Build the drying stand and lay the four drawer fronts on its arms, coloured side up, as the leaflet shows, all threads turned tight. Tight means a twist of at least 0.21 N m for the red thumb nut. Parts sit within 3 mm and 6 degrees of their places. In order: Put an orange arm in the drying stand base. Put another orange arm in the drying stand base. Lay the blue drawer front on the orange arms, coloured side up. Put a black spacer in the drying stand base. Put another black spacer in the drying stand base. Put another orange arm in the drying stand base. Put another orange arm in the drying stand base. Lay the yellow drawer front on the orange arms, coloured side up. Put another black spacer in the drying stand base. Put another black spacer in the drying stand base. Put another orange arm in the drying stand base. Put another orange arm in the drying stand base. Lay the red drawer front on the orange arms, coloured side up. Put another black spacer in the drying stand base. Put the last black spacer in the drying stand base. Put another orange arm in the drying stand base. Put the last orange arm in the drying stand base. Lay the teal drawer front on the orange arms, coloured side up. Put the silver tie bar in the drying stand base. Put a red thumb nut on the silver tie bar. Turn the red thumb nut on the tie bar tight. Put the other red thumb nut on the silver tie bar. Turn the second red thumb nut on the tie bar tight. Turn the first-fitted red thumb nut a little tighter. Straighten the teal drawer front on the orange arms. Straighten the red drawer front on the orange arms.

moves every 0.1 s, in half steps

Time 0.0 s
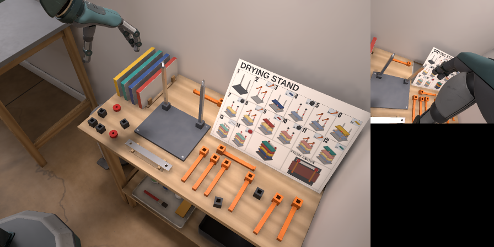C553 R454610388500600500589500545096t515488623i521606624m504606625e351561331

hold
E505510
E517535
E533567
E544590
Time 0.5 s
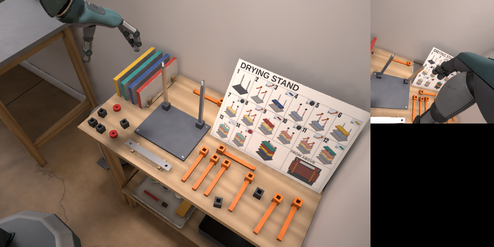C553 R454610388500600500589500545096t515488623i521606624m504606625e351561331

E546593
E536573
hold
hold
hold
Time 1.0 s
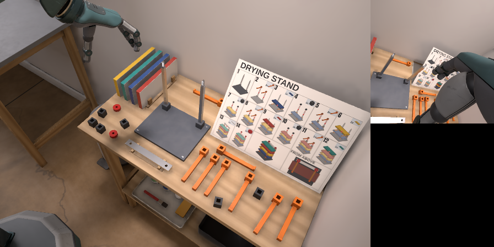C553 R454610388500600500589500545096t515488623i521606624m504606625e351561331

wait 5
Ri501500500
Ri502500500m501500500
Rm502500500
Rm502500500
hold
Ri501500500
hold
hold
R490526516496488496500t500511501i500485501m500488500
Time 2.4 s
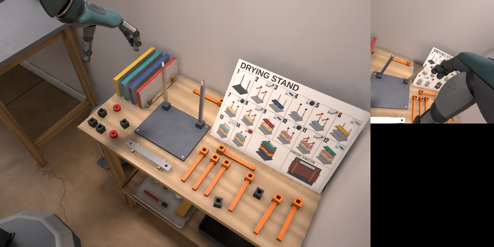C553 R454610388500600500589500546096t515489623i524604625m506606625e351561331

R482552533491478492500
R474576547488468486500t500514501i500488500m500488500
R470584554487462485500t500512500i500489500m500488500
R467588554486462483500t500512500i500488500m500488500
R468584553487466485500t500511500i500489500m500488500
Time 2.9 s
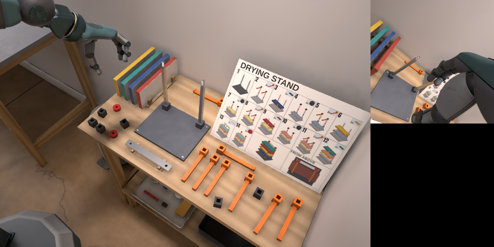C553 R448628398513599491573497568061t515508625i524582626m506586625e349561334

R471572547490470487500t500509500i500495500m500495500
R478556537491476489500t500503500i500498500m500495500
R486530520496486493500t500503500
R492512509t500501500i500498500
R497500503t500508499i500495499m500496499
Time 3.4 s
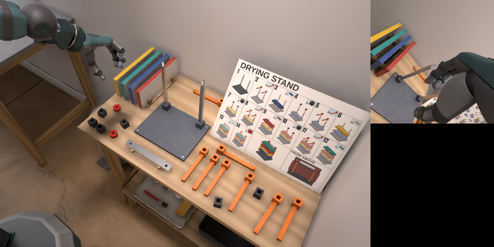C553 R444640406522597488560496580046t515516625i524576626m506577625e350562337

Rt500503500i500498500m500498500
Rt500499500i500502500m501500500
Rm500501500 B500500505
Rm500501500 B500500510
B500500511
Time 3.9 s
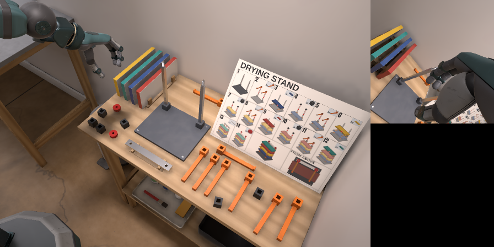C553 R442640408522597489559496581045t515517624i524577625m506577625e349562338

B502500506
B509500501
B519500499
B530500499
B539500500
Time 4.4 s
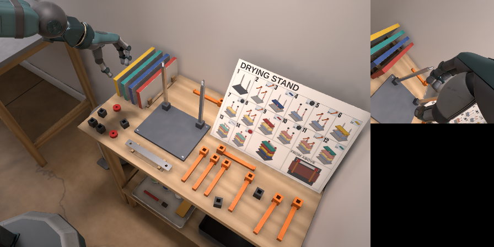C553 R451640408522597489558496581045t515517624i524577625m506577625e356562338

B548500500
B555500500
B561500500
B566500500
B570500500
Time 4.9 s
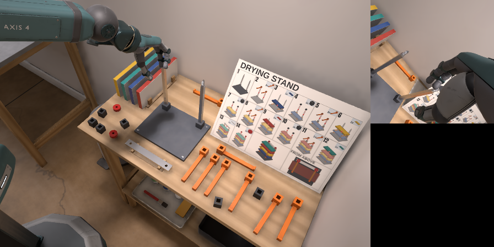C553 R481640405522597489558496581045t515517624i524577625m506577625e385562334

B571500499
B572500499
B570500500
B568500500
B563500500
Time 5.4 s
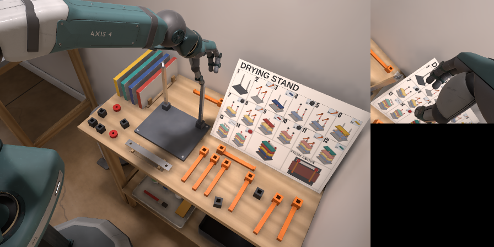C553 R517640400522597489558496581045t515517624i524577625m506577625e421562330

B557500500
B550500500
B542500500
B533500500
B523500500
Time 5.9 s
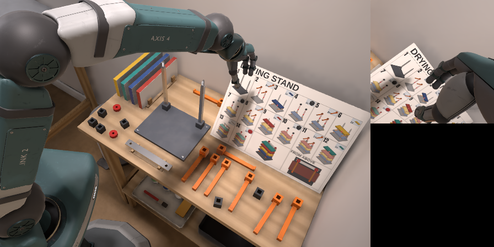C553 R539640398522597489558496581045t515517624i524577625m506577625e446562328

B512500500
B503500496
B499500486
B499500470
R503500497 B500500455
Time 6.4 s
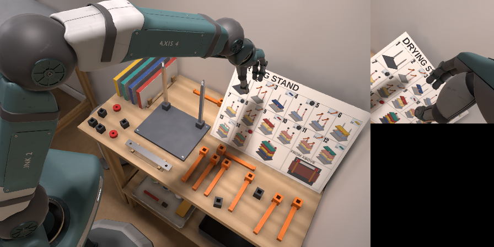C553 R544640393522597488561496579045t515517624i524577625m506577625e449562325

R504502496 B501500442
B500500433
R500500497 B500500426
B500500424
B500500426
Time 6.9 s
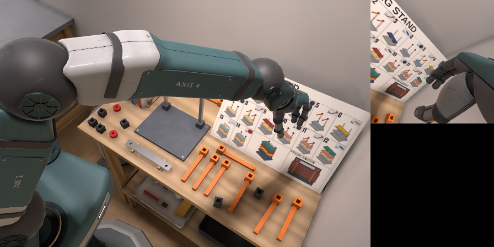C553 R563640350518597482580496560045t515517624i524577625m506577625e453562313

B500500432
B500500441
B500500452
R500500500 B500500467
R499500502 B500500482
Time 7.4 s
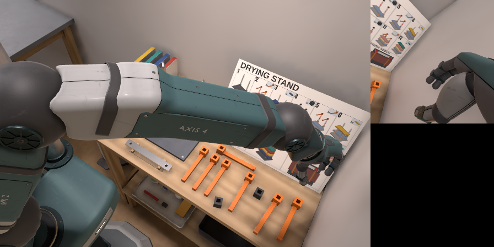C553 R569640322515597480589496545045t515517624i524577625m506577625e454562303

R499500502
R499500502
hold
hold
R499504502
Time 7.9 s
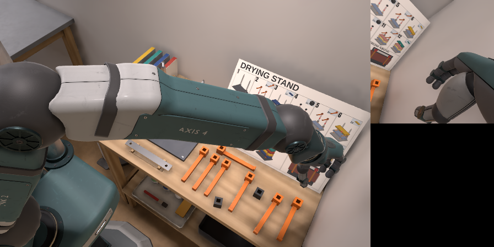C553 R569640321514597480590496544045t515517624i524577625m506577625e454562302

R499526510496494499500
R500554521493488496500
R499582529491484495500
R499594535489480495500
R499600537489478495500
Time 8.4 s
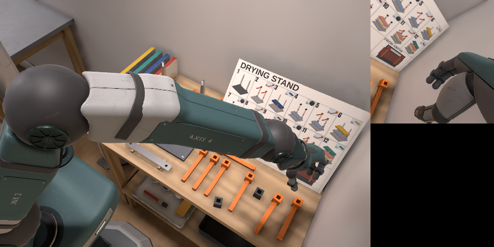C553 R569657328521595475583497556045t515517624i524577625m506577625e459565305

R499600537490480493500
R496602539490480493500
R496602539488478492500
R496600539488478492500
R497596537490480493500
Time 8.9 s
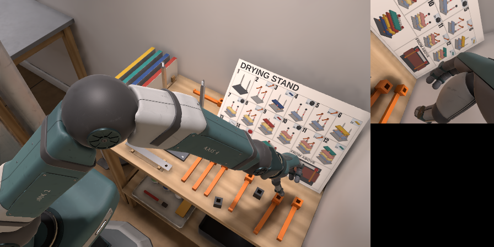C553 R569683337532590470571498571045t515517624i524577625m506577625e470575311

R498588533492484493500
R499576531492486493500
R499560525493488496500
R498544518495490496500
R497524510
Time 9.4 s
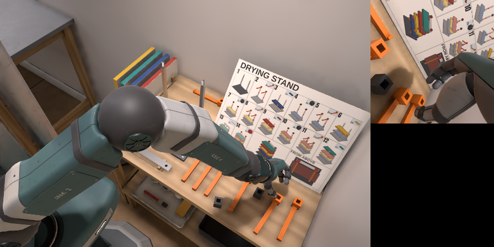C553 R569700343539587469562500578045t515517624i524577625m506577625e478585317

hold
hold
hold
R501522503
R502546501
R504554499
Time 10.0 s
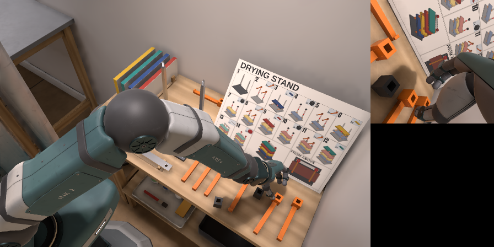C553 R569703343539587469562500578045t515517624i524577625m506577625e480589318

R508546496
R508536494500502500500
R509528492
R509520492
R506516494
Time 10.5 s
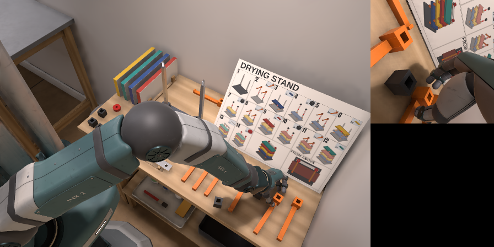C553 R571714342538587468563500578045t515517624i524577625m506577625e485596318

hold
hold
hold
hold
Rt501506500i500494500m500494500
Rt500512500i500488500m500488500
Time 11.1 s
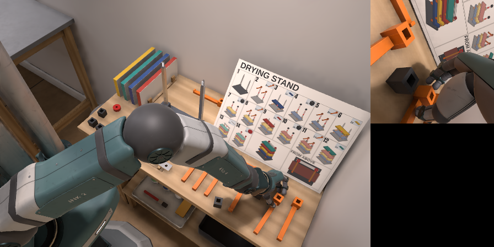C553 R571715341539587468563500578039t515519624i524574625m506573625e485596318

Rt501512500i500488500m500488500
Rt501511500i500492500m500493500
Rt502507498i499497499m500497498
Rt503517494i498493497m500493496
R500500500t503522491i498490496m499491495
R500490500t502515495i499493498m499493497
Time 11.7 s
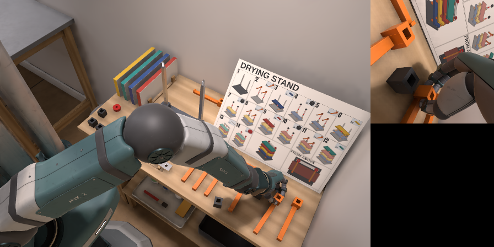C553 R571715341538587468563501578020t515530623i523565625m506565624e485596318

R500480500
R500472500
R502464501t502518494i499488497m500489497
R503454503
R505442506
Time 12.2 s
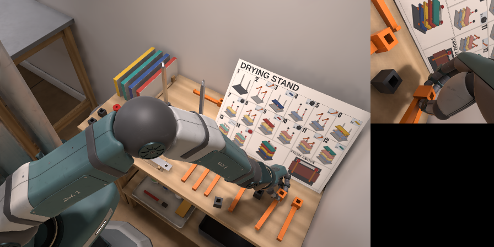C553 R572706342539587468563500578020t515530623i523565625m506564625e482591317

R510426516
R519410527500498500500
R523400534500496500500
R525398535500496500500
R527396536500496500500
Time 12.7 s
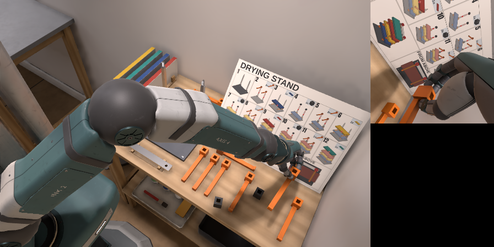C553 R576684348539587470561500579020t515530623i523564625m506564625e475582317

R526396537500496500500
R525396539500496500500t501519494
R526396537500496500500
R525402535501496498500
R523408532501496498500
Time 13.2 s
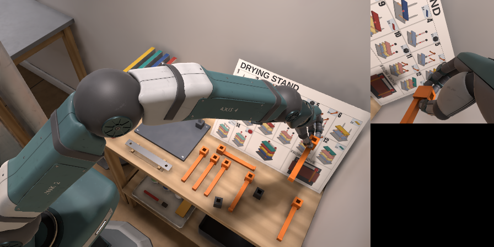C553 R584656359541587471558500582020t515529624i523564625m506564625e471578318

R520422529
R516436524500498500500
R508464513500498500500
hold
R500500500
hold
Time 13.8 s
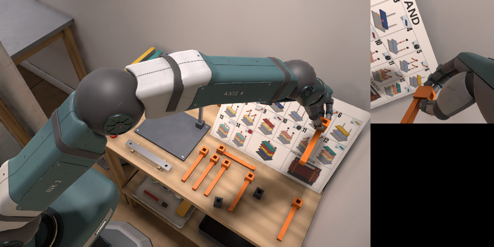C553 R587645363541587472557500582020t514529624i523564625m506564625e471579319

hold
Rt501519494i499491497m500491496 B496500500
B488500500
B478500500
Rt501519494 B470500500
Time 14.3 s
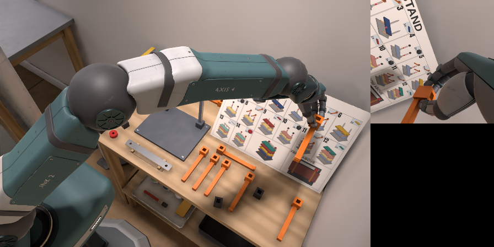C553 R582645366541587472557500582020t514529624i524564625m507564625e467579322

B462500500
B454500500
B447500500
B441500500
B436500500
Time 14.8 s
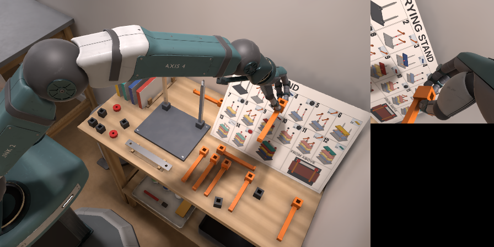C553 R563645379541587472557500582020t514529624i524564625m507564625e447579336

B432500500
B428500500
B427500500
B426500500
B426500500
